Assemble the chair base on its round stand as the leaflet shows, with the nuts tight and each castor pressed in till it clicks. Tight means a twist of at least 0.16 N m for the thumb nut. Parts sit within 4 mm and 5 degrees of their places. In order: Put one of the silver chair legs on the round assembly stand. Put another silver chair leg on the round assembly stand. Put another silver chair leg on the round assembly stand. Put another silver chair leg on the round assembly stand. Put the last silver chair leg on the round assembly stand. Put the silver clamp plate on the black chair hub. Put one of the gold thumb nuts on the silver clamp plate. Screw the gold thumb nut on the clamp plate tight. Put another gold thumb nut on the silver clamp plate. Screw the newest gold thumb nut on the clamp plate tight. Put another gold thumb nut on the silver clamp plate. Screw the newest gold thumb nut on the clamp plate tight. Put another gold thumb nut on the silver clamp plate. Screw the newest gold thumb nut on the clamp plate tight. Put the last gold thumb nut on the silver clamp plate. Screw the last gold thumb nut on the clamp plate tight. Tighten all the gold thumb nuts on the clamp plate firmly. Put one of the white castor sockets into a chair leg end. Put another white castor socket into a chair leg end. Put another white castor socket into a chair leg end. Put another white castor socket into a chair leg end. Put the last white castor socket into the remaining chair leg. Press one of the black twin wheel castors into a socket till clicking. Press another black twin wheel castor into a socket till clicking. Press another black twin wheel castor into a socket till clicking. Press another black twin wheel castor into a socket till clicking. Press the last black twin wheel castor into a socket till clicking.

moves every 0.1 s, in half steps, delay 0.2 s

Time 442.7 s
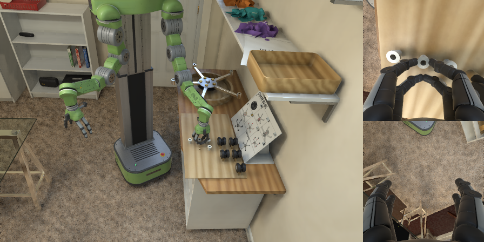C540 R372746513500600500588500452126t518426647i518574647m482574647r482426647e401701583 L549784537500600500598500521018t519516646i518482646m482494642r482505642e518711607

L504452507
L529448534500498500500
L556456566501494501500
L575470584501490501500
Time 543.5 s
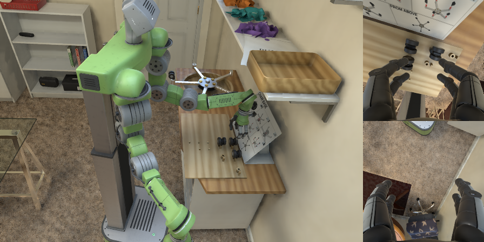C540 R509746350500600500593500536126t518426647i518574647m482574647r482426647e474701416 L599748515499600500519501402061t519539646i518461646m482461647r482539646e525697527

L505564486499512496500
L501552499
L500532503
hold
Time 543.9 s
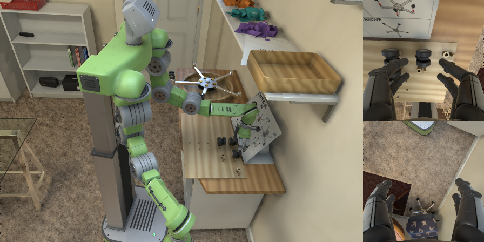C540 R509746350500600500593500536126t518426647i518574647m482574647r482426647e474701416 L602763508500600500503500400061t519539646i518461646m482461647r482539646e527702525

hold
hold
L499500501
hold
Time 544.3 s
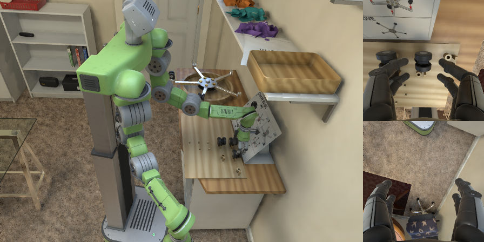C540 R509746350500600500593500536126t518426647i518574647m482574647r482426647e474701416 L602764508501600500504500400061t519539646i518461646m482461647r482539646e526702525

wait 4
L497500506
hold
hold
hold
